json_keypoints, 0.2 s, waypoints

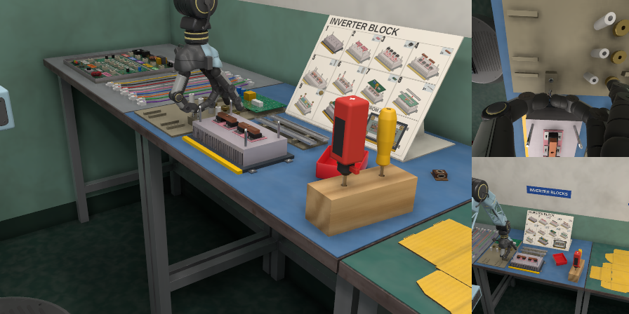R 635 -97 46, -1 0 -100, 99 -10 -1, 1, tips 0 -15 158, 30 109 168, 0 10 160, -30 109 169. Base. Camera -87 -1140 457, 58 71 -40, 78 -63 0
{"arm": {"points": [635.4, -96.8, 165.9, 623.9, -95.7, 46.0, 645.1, -98.0, 45.8], "thumb": [0.0, -14.7, 157.9], "index": [30.3, 109.1, 168.4], "middle": [0.0, 9.9, 159.9], "ring": [-30.3, 108.6, 169.1]}, "base": [0.0, 0.0, 0.000]}

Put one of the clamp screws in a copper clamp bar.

{"arm": {"points": [635.6, -100.3, 182.3, 624.7, -99.3, 62.3, 644.6, -101.5, 62.2], "thumb": [0.0, -10.9, 155.8], "index": [30.3, 101.3, 173.3], "middle": [0.0, 4.3, 157.0], "ring": [-30.3, 100.8, 174.0]}, "base": [-0.1, 0.0, 0.000]}
